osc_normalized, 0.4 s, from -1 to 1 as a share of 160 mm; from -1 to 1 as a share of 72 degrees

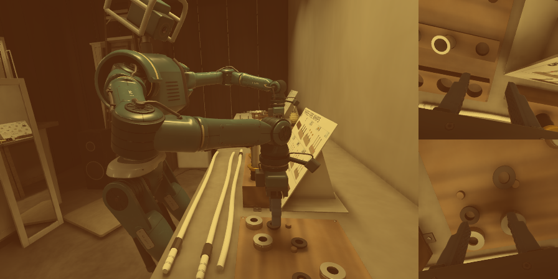R 443 -314 64, 0 1 -100, 1 -100 -1, 54. L 514 294 142, 0 0 -100, -3 -100 0, 52. Base. Camera 394 -874 388, -18 96 -23, 98 16 -7

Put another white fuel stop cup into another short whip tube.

[0.000, 0.000, 0.000, 0.000, 0.000, 0.000, 0.01, 0.125, 0.464, -0.187, 0.003, -0.005, 0.018, 0.05, 0.000, 0.000, 0.000]
